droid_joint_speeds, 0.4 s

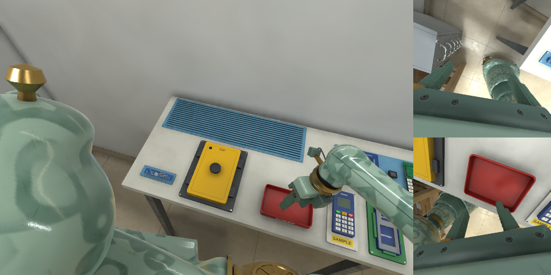R joints 54 88 -60 121 125 -91 37, 335 -361 99, -11 28 -96, 34 -89 -30, 55. L joints 98 73 -97 125 118 -102 84, 388 323 132, 0 0 -100, 0 -100 0, 110. Torso joints 313. Base. Camera 64 -167 751, 58 9 -81, 14 -99 -1

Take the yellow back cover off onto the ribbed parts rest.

[1.12, -0.67, -0.92, 0.06, -0.18, -0.41, 0.18, 0.50, 0.01, 0.00, 0.00, 0.01, 0.01, -0.01, 0.01, 0.00, -0.002, 0.000, 0.000, 0.000]
